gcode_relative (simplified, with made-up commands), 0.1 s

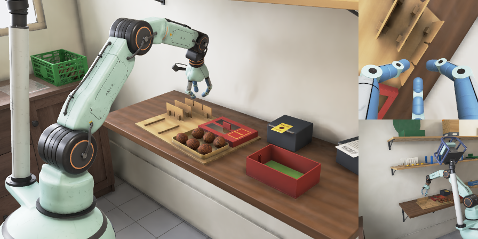R 628 180 113, 23 24 -94, 97 -1 24, 31, tips 0 -24 146, 20 12 146, -20 11 147. Base. Camera -412 -925 675, 59 70 -41, 75 -66 -5

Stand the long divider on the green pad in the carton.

G91 G1 X5.2 Y4.0 Z-10.7 A0.5 B0.5 C-0.6 S34.0
